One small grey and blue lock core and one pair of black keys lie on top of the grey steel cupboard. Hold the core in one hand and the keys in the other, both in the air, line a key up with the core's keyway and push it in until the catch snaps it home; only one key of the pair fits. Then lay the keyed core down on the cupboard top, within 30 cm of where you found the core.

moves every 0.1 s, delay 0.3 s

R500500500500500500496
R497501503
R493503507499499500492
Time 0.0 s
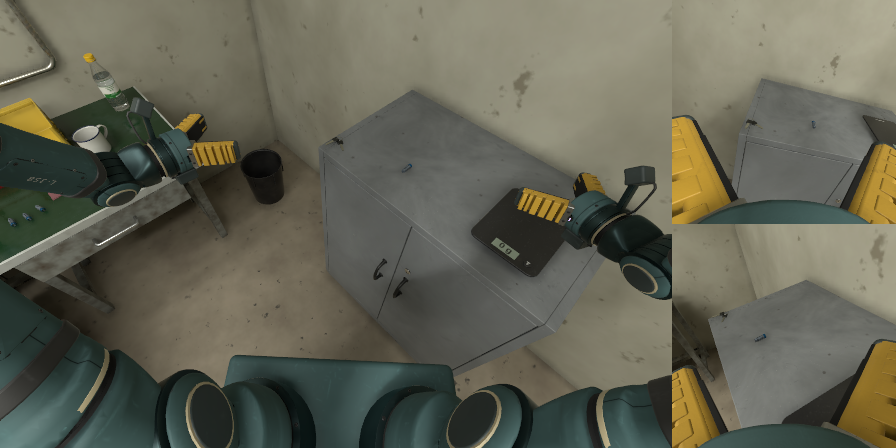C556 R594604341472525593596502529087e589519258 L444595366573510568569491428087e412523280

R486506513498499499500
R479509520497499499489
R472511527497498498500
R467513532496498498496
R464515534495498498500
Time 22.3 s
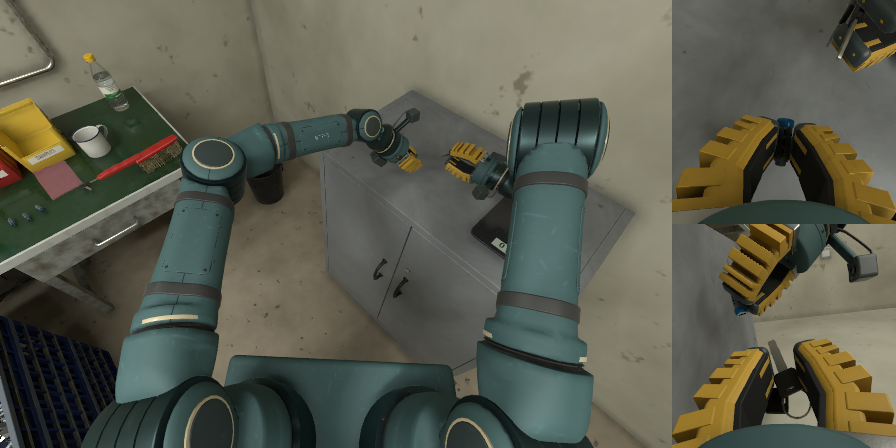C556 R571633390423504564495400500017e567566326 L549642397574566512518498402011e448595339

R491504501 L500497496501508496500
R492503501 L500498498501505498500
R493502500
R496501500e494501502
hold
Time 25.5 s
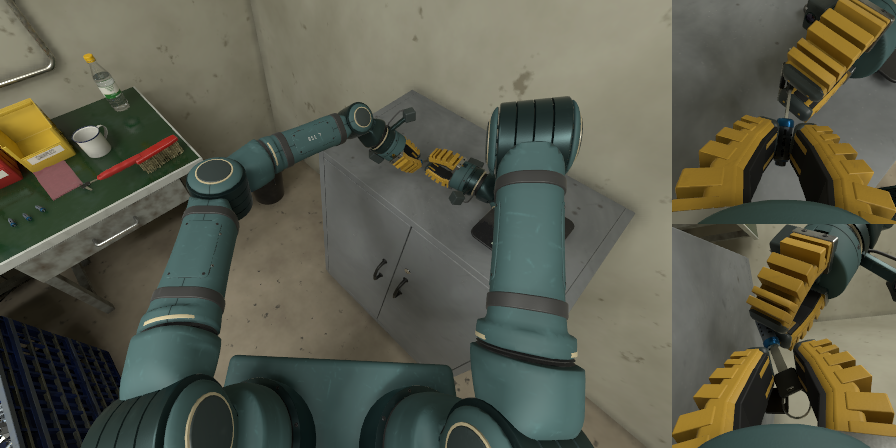C556 R560638391423505563494400501017e561566328 L549640394581558496494501400011e448604339

hold
hold
hold
hold
L501500500500500500510
L501500500500500500508
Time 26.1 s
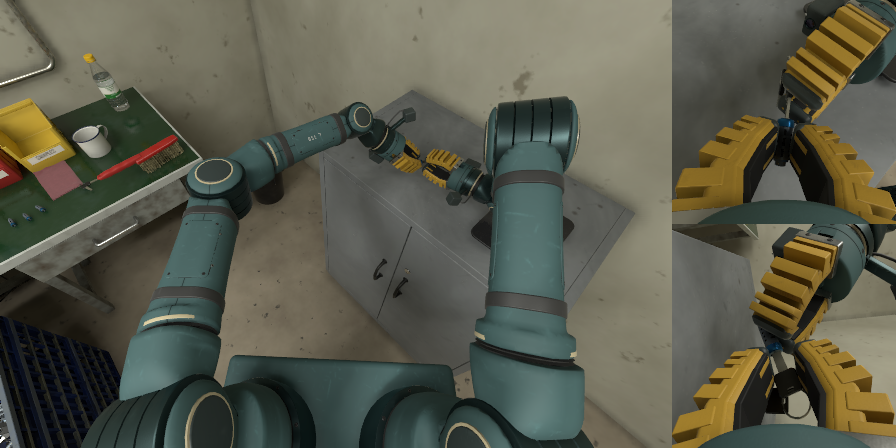C556 R558639391423505563494400501017e560567328 L548640394581558496494501400011e447604339

hold
hold
hold
hold
hold
hold
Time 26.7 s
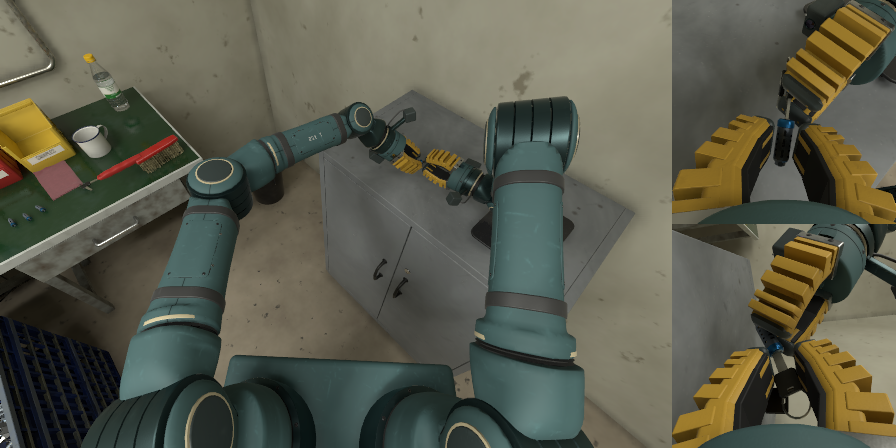C556 R558639391423505563494400501017e560567328 L549640394581558496494501400020e448604339

L500501500
L500502500
L501504500
L501506500
L501505500
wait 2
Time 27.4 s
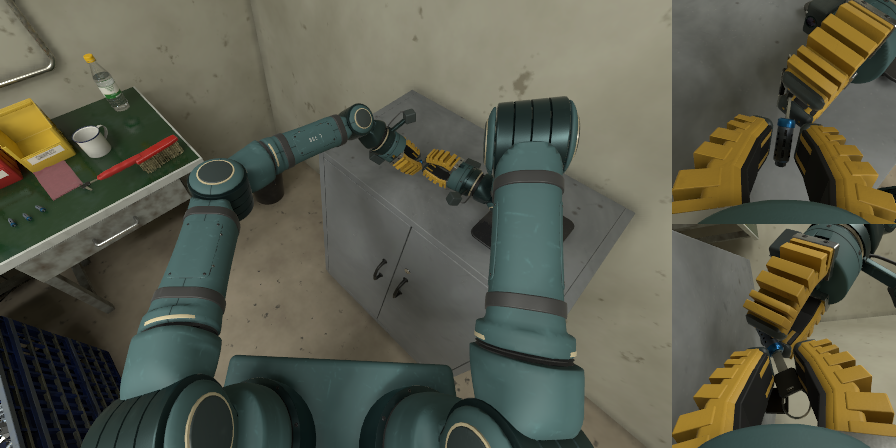C556 R558639391423505563494400501017e560567328 L549641394581558495494501400020e448605339

L500500499500500500487
hold
L500500500
hold
hold
hold
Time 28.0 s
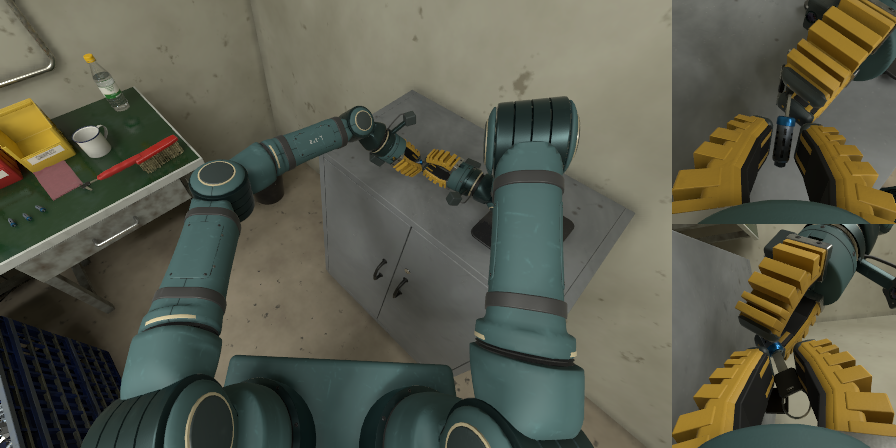C556 R558639391423505563494400501017e560567328 L549642394581558496494501400020e448606338

hold
L500500500500500500497
L500500500500500500504
hold
L500500500
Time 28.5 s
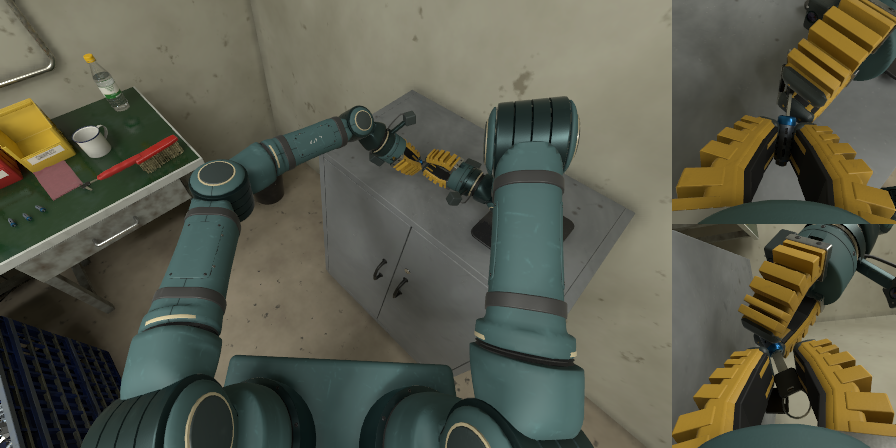C556 R559639391423505563494400501017e560567328 L549642394581558496494501400010e448606338

hold
hold
hold
hold
hold
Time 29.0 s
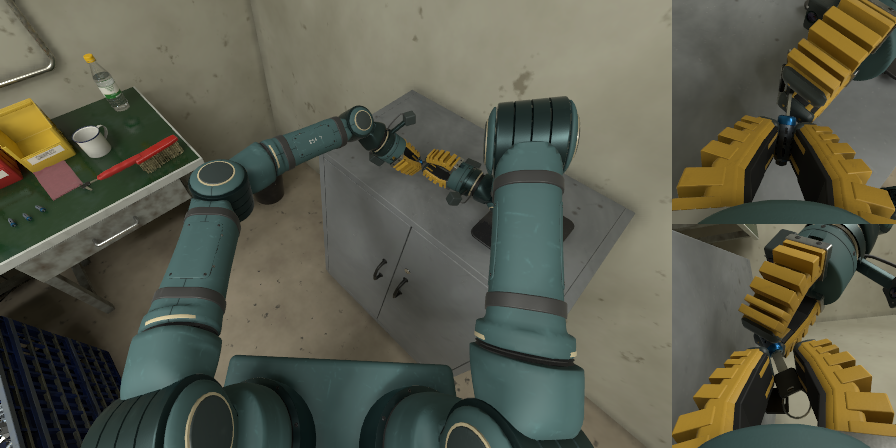C556 R558639391423505563494400501017e560567328 L549642394581558496494501400010e448606338

R500500500500500500510
R500500500500500500509
hold
hold
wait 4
R500500499
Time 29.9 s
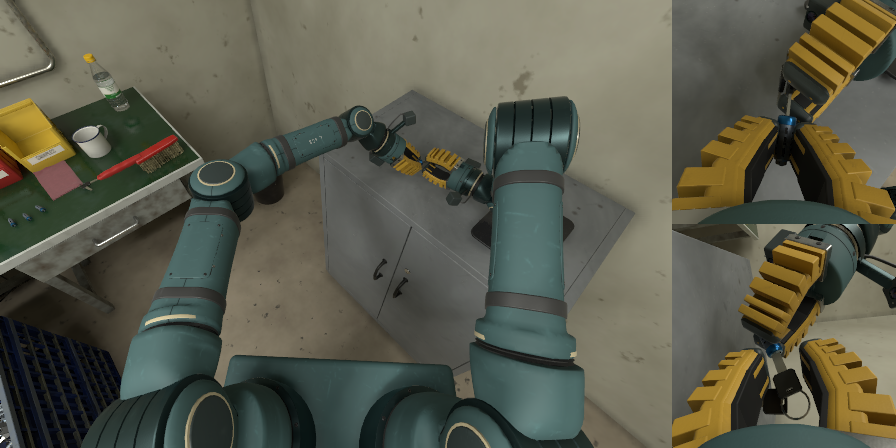C556 R558639391423505563494400501025e560567328 L549642394581558496494501400010e448606338

R500500497
R501499495499500500500
R502499493496499501500
R504499492492498501500
R506498491488497502500
R508497492485497502500
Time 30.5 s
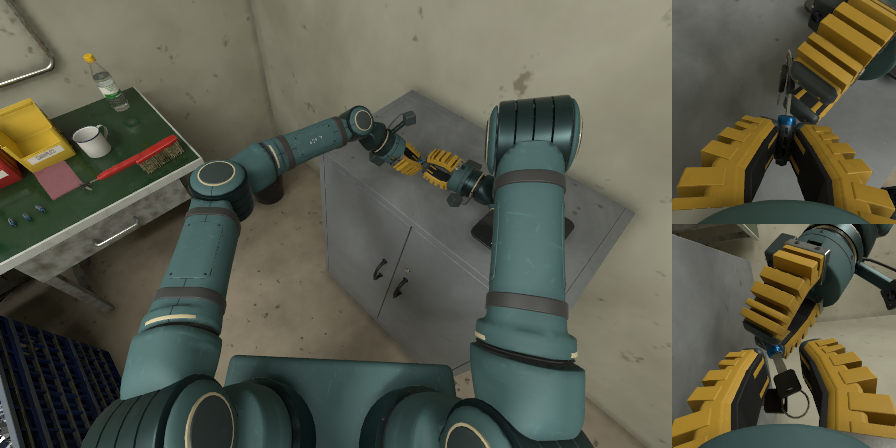C556 R559639389423506563494400502025e560566328 L549642394581558496494501400010e448606338

R509497494483496503500e500494497
R510497497482496503500e500498499
R510498500482496503500
R510498502482496503500
R510499503481495503500
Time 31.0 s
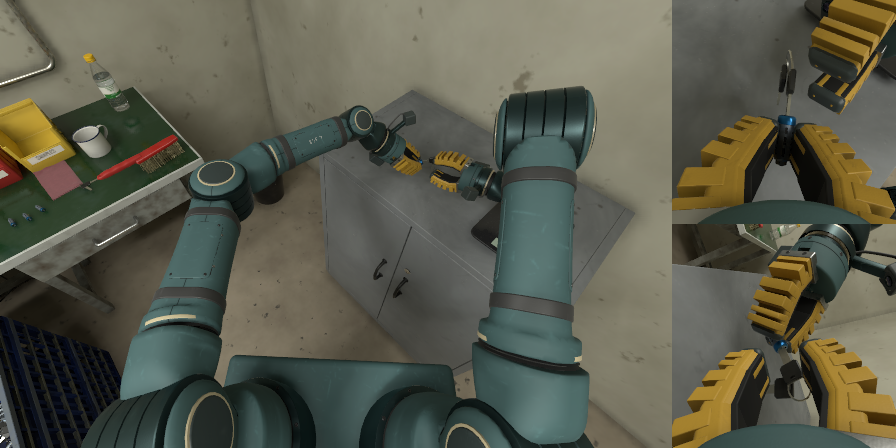C556 R562637385419517556498404527025e561562327 L549642394581558496494501400010e448605339

R509499505482495503500
R509500506482496503500
R509500506482496503500
R509499506482496503500e504514504
R507499506482496503500e503516505
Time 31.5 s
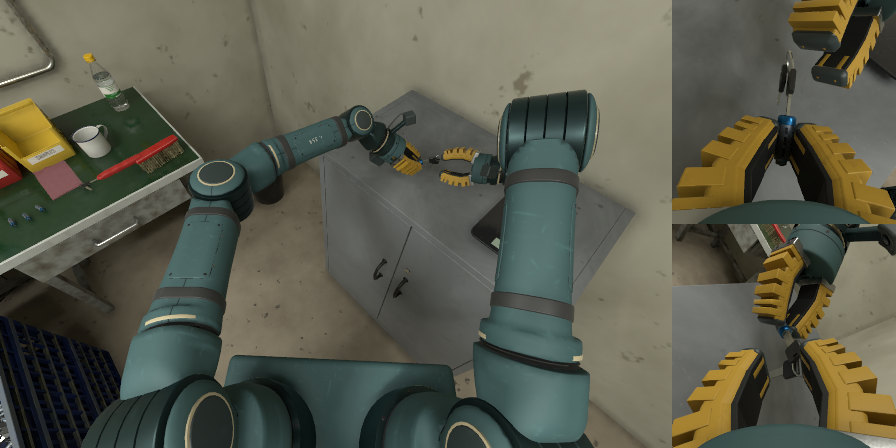C556 R567636387414529541499418557025e563563327 L549642394581558496494501400010e448605338

R504500506482496503500e507515503
R502501507482496503500e513515501
R500501508482496503500e513516501
R497501508483496503500e510518502
R494502508485497503500e509517501
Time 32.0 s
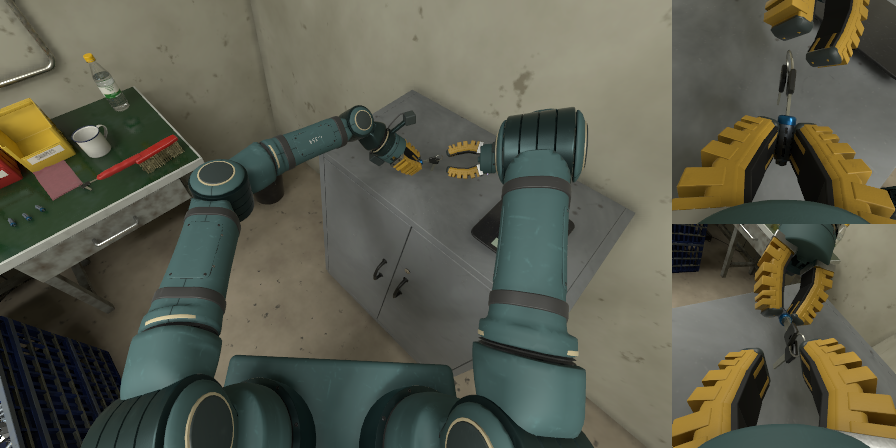C556 R571636390409535523497441581025e566571328 L549642394581558496494501400010e448605338

R491504506489498502500e505513501
R489504504493498501500
R488504502495499501500
R488504501
R491504501499500500500
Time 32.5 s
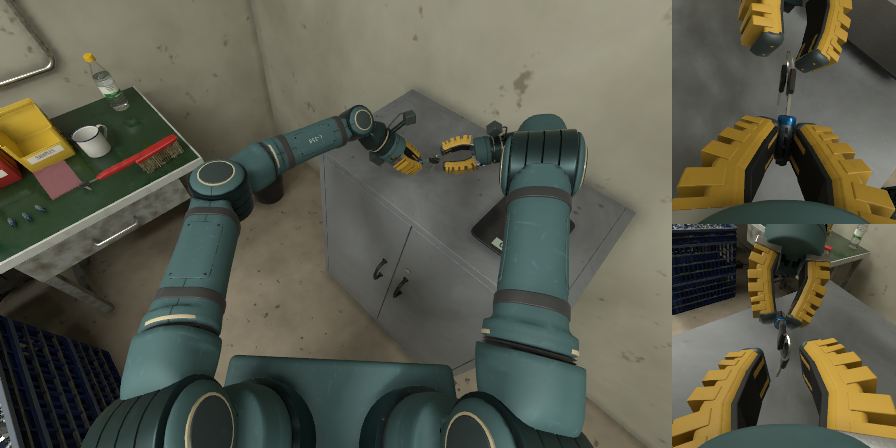C556 R568637394407535508494464593025e571579329 L549641394581558496494501400010e448605338

R493502500499500500500
R496501500
hold
hold
hold
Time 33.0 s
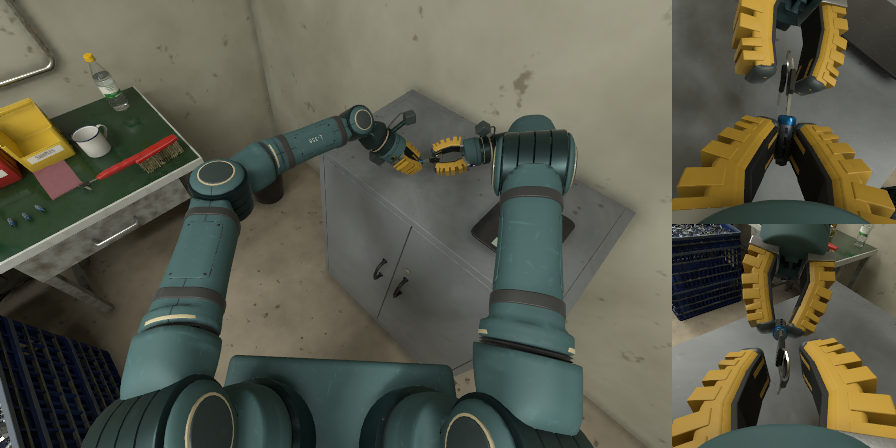C556 R563639394407535506494468595025e569580330 L549641394581558496494501400010e448605338

R500501499
R500501499500500500475
R500500499
hold
hold
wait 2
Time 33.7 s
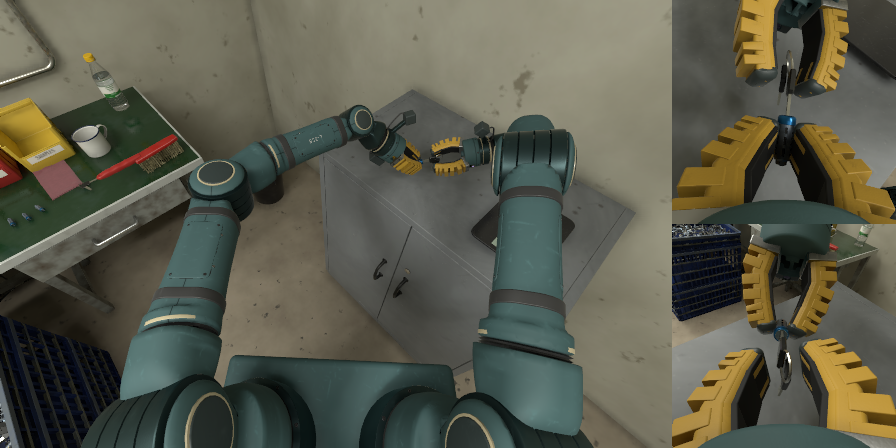C556 R563639394407535506494468595025e569580330 L549641394581558496494501400010e448605338

hold
hold
hold
hold
hold
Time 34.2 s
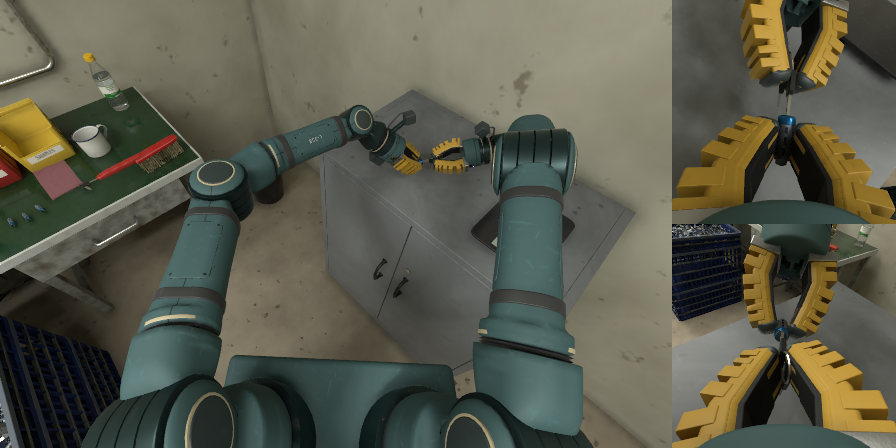C556 R563639394407535506494468595003e569580330 L549641394581558496494501400010e448605338

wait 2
R499500500500500498500
R498500500500500496500
R498499500500500495500
R498499500500500496500
R496500500
R495502501500500499500
R494503501
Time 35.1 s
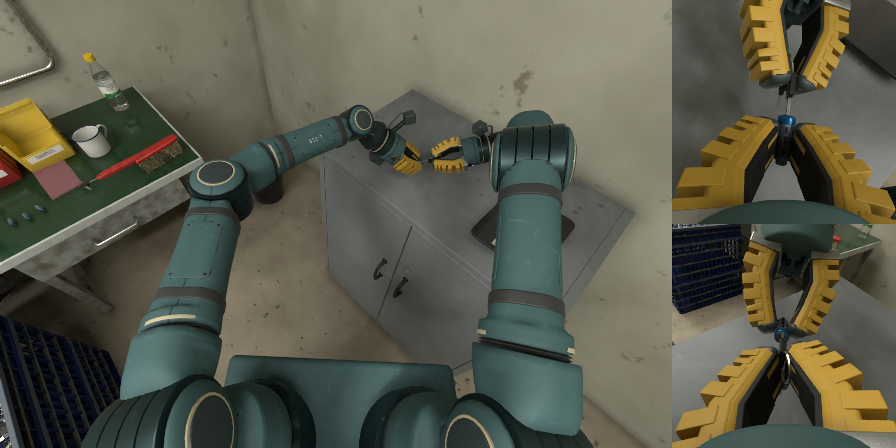C556 R563639394409540506492468595003e567578330 L549641394581558496494501400010e448605338

R494504500
R493504500
R493503500 L501499500
R493503501
R494503501
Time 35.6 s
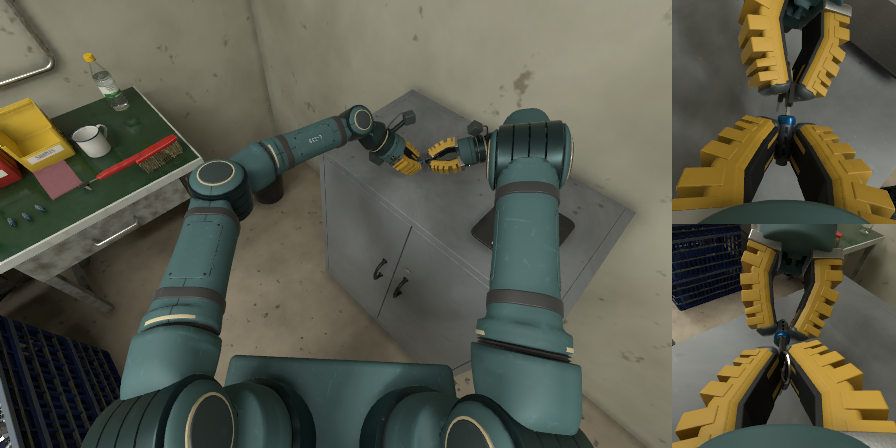C556 R561640394409541506492468595003e566577330 L549642394581558496494501400010e448605338

hold
hold
hold
hold
hold
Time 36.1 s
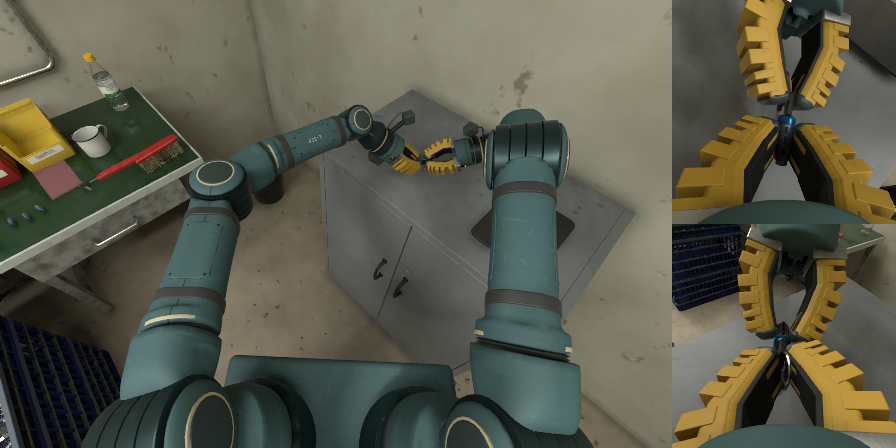C556 R559641394409541506492468595003e565577330 L548642394581558496494501400010e448605338

R499501500
R501500500
R503499500
R503499500
R502499500
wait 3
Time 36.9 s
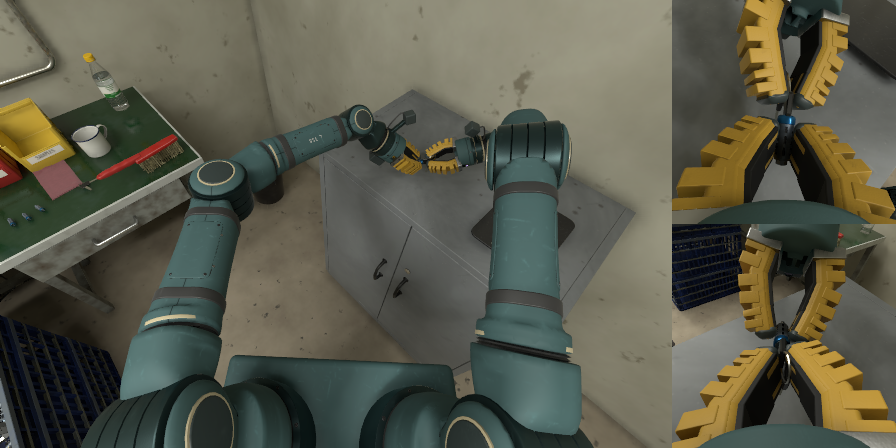C556 R560640394409541506492468595003e565577330 L549641394581558496494501400010e448605338

hold
L499500500500500500515
R500500500
hold
L500500500
hold
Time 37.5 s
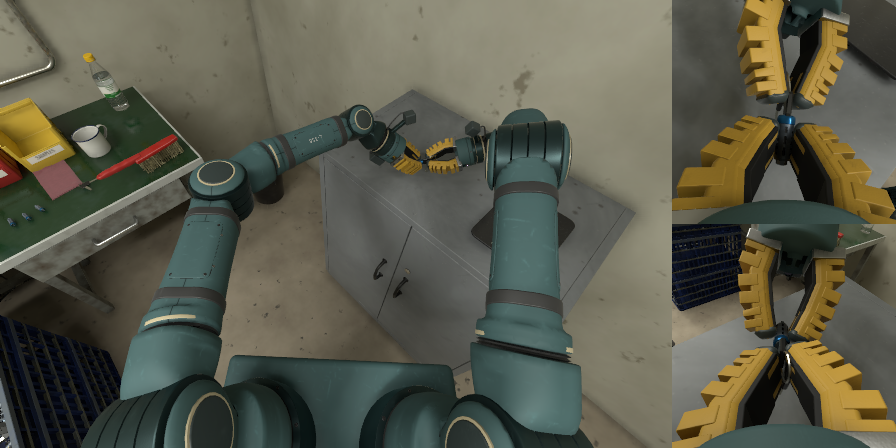C556 R560640394409541506492468595002e565577330 L549641394582558496494501400010e448605338

hold
R500500500493503500500
R500500500481508501500 L500500501
R500500500472512502500 L500500502
R500500500469514503500e496502501 L501500503
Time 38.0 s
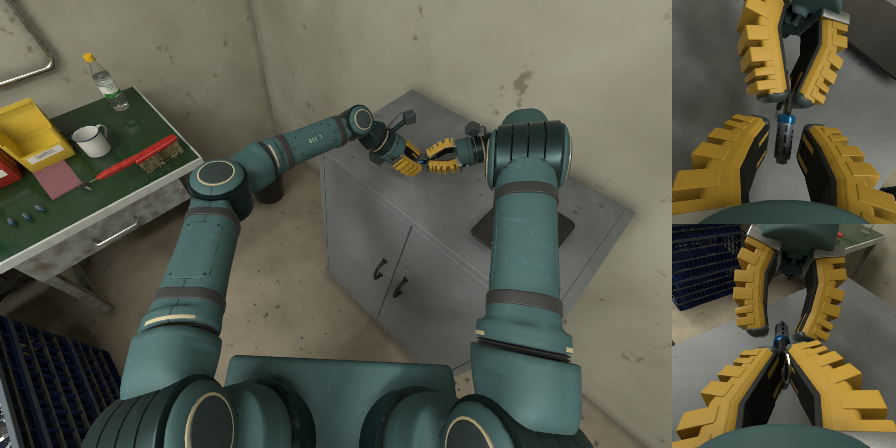C556 R560640394409541506492469595002e565577330 L549641394581558496494501400024e448605338

R500500500469514502500 L501500503
R499500500469514502500 L501501502
R500500500469514502500 L500502502
R500500500469514502500 L501501502
R500500500470514502500 L501501502
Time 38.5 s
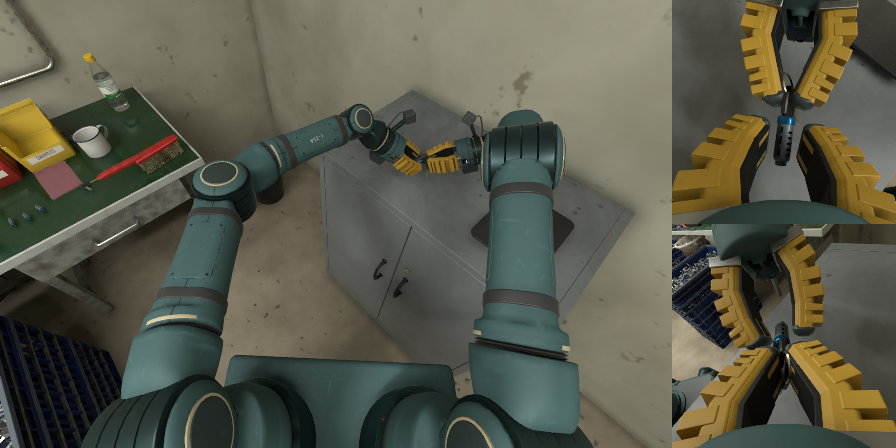C556 R560641394409541505514519597002e564578331 L549642395581558495494501400024e449606339

R500500500469515502500e496501501 L501502502
R500500500469514502500
R500500500469514502500 L500502501
R500500500476511502500 L501502501
L501501500
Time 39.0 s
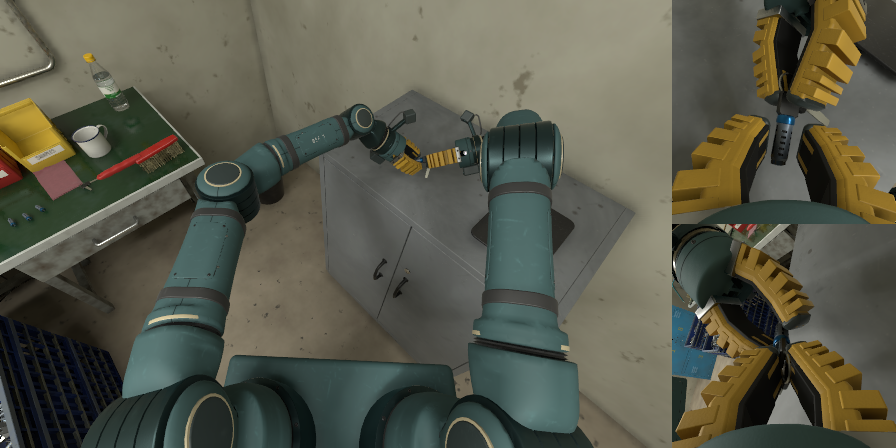C556 R560640394409541506535568565002e564578331 L550642396581558496494501400024e451606339

R500500500497501500500
hold
R500500500500500500500
L500500500500500500483
hold
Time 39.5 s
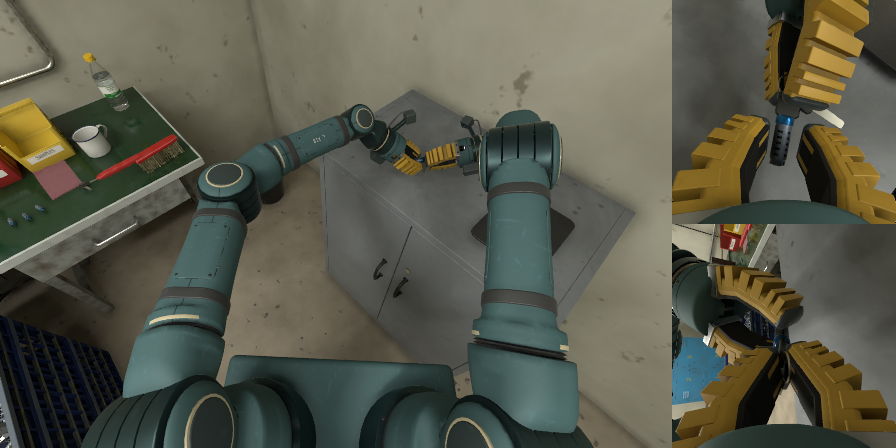C556 R560640394409541506540583539002e564578331 L550643397582558496494501400024e451607338

hold
hold
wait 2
R500499500
hold
L500500500500500500497
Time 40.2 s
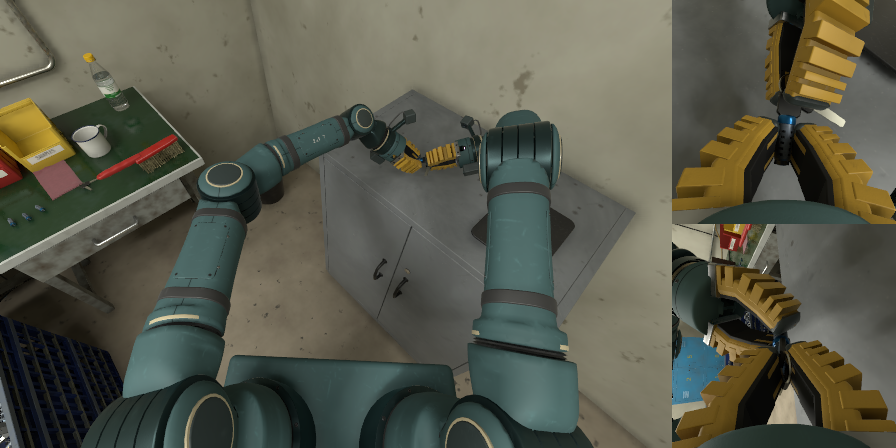C556 R560640394409541505540583539002e564578331 L550643397582558496494501400010e451607339

L500501500500500500504
hold
hold
hold
hold
